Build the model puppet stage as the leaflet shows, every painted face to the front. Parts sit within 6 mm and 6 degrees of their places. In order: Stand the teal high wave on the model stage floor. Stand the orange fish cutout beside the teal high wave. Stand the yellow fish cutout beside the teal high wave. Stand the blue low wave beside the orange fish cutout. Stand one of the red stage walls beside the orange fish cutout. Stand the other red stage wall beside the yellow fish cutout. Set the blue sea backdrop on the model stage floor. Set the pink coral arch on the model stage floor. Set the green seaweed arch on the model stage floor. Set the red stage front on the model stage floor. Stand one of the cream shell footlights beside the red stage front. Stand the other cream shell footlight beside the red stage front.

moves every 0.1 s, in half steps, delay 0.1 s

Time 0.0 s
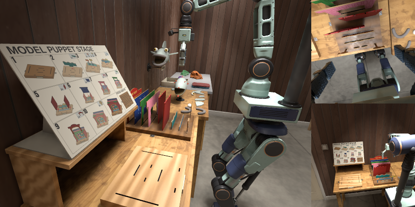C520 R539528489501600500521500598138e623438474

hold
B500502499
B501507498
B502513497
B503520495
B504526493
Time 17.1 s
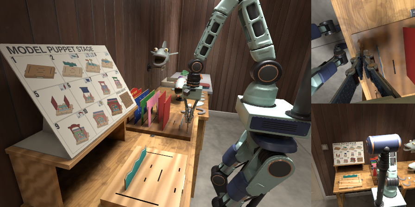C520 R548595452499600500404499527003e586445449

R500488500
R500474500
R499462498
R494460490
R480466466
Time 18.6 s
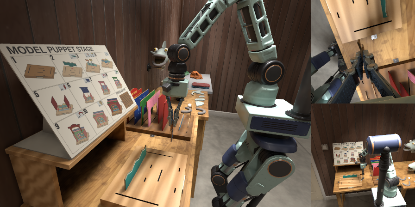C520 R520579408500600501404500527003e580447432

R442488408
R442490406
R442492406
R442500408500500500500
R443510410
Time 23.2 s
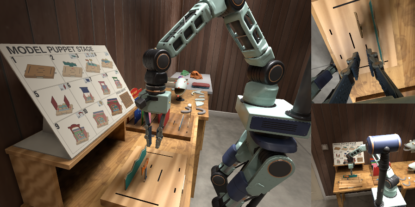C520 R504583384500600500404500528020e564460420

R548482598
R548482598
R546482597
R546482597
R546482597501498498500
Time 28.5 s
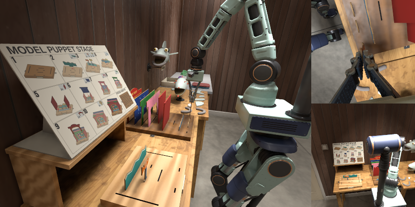C520 R558579496499600501404499527003e601441455

R438462423
R437466417
R438470413
R441476412
R444480408
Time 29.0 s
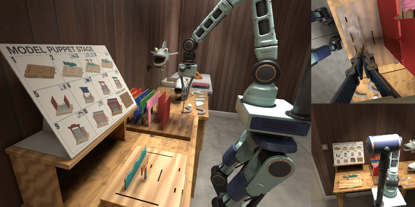C520 R543570477499600502404499527003e602440448

R449488404
R454494401498500499500
R459500398
R459502398
R459504398
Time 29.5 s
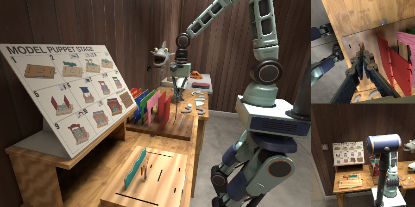C520 R529567448500600502404499527003e595441442

R459504396
R461506398498500499500
R459506398
R456506401
R454506401
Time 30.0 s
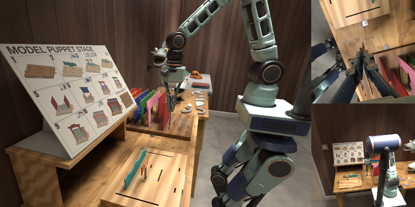C520 R519569423500600502404500527003e586444437

R454506403
R451508404
R449514404
R450522408498500499500
R455534420
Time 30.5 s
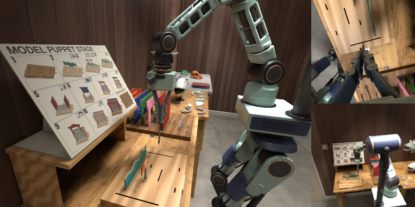C520 R506571397501600502404500527003e572453427

R462544434
R477542461
R490532485
R498518499
hold
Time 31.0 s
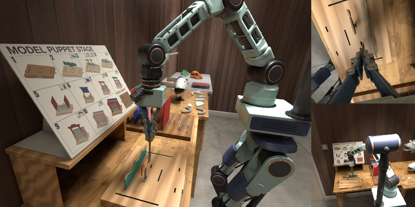C520 R498581382501600501404501527003e561463419

hold
R500498500
R500500500
R502504499
R507508498
R509508498
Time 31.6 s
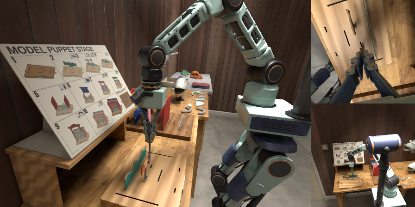C520 R498582382501600501404500527003e561464419

R509506498
R506508500
R504510499
R502510499
R500508500
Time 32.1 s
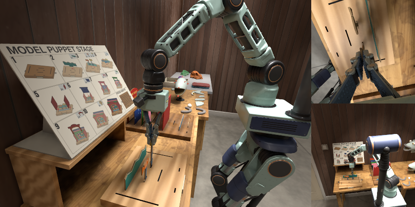C520 R500584382501600501404500527003e561464419

R500508500
R500510500
R500512500
R498512499
R498510499
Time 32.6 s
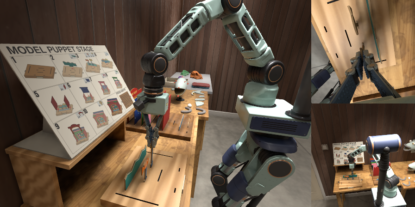C520 R500587382501600501404500527003e560465418

R500510500
R500512500
R500510500
hold
hold
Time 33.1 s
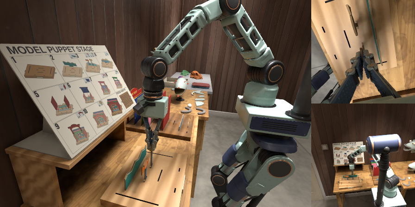C520 R500590382501600501404500527003e559466418

R500502500500500500514
hold
R500500500
hold
R501492498
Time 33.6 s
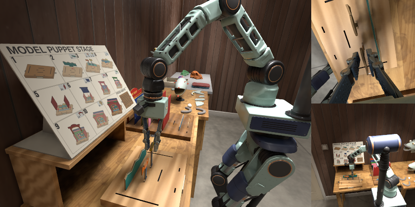C520 R500590382501600501404500527020e559466418

R501480498
R501468502
R505460512
R513462528
R526472559
